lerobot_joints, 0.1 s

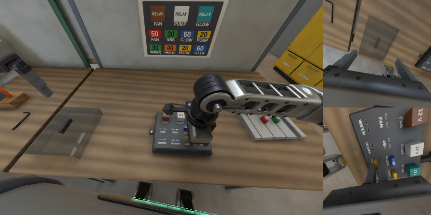R joints 77 29 -85 128 -100 96 2, 291 -60 63, 0 0 -100, 99 11 0, 8. L joints 105 96 -75 122 105 -115 44, 269 411 224, 0 0 -100, 26 -97 0, 110. Torso joints 399. Base. Head 9 50. Camera 116 12 418, 64 10 -76, 16 -99 0
{"right_j1.pos": 76.9, "right_j2.pos": 28.5, "right_j3.pos": -84.6, "right_j4.pos": 128.2, "right_j5.pos": -99.8, "right_j6.pos": 96.2, "right_j7.pos": 2.1, "right_grip.pos": 7, "left_j1.pos": 104.7, "left_j2.pos": 96.4, "left_j3.pos": -75.2, "left_j4.pos": 122.3, "left_j5.pos": 105.3, "left_j6.pos": -115.5, "left_j7.pos": 44.2, "left_grip.pos": 100, "t1.pos": 398.7, "forward.pos": 0.0, "left.pos": 0.0, "turn_left.pos": 0.0, "pan.pos": 9.0, "tilt.pos": 49.6}

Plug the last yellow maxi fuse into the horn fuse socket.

{"right_j1.pos": 76.6, "right_j2.pos": 28.6, "right_j3.pos": -85.0, "right_j4.pos": 128.1, "right_j5.pos": -100.4, "right_j6.pos": 95.9, "right_j7.pos": 2.0, "right_grip.pos": 0, "left_j1.pos": 104.7, "left_j2.pos": 96.3, "left_j3.pos": -75.2, "left_j4.pos": 122.3, "left_j5.pos": 105.3, "left_j6.pos": -115.5, "left_j7.pos": 44.2, "left_grip.pos": 100, "t1.pos": 398.3, "forward.pos": -0.1, "left.pos": 0.0, "turn_left.pos": 0.0, "pan.pos": 8.9, "tilt.pos": 49.6}
